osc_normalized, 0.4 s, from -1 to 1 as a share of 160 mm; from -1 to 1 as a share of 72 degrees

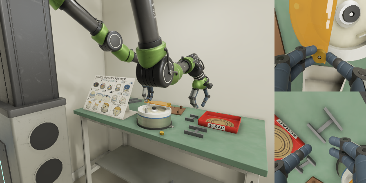R 609 -266 159, 0 -1 -100, -82 57 -1, 30, tips 0 -24 145, 12 24 147, -12 23 147. L 631 76 135, 6 -1 -100, -100 -3 -6, 15, tips 0 17 145, 12 -14 146, -12 -16 146. Base. Camera -271 -496 409, 79 58 -20, 59 -81 -1

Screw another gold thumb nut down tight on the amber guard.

[0.000, -0.002, -0.001, 0.000, 0.000, 0.000, 0.53, 0.000, 0.000, 0.000, 0.000, 0.000, 0.000, 0.000, 0.000, 0.000, 0.003, 0.010, 0.001, -0.004, -0.003, -0.584, 1.00, 0.000, 0.000, 0.000, 0.000, 0.000, 0.000, 0.000, 0.000, 0.000, 0.000, 0.000, 0.000]
